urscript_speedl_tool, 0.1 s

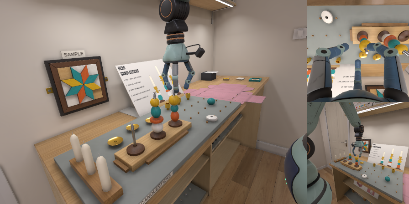R 77 127 542, 0 100 -1, -96 0 -28, 52, tips 0 -34 147, 29 17 147, -30 17 147. Base. Camera 1109, -3 31 95, 100 9 0

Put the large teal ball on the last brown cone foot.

speedl(in_tool([-0.117, -0.197, 0.034, 0.00, 0.00, 0.00]), a=5)
rq_move(162)
set_thumb([0.000, 0.000, 0.000])
set_index([0.000, 0.000, 0.000])
set_middle([0.000, 0.000, 0.000])
set_base([0.000, 0.000, 0.00])
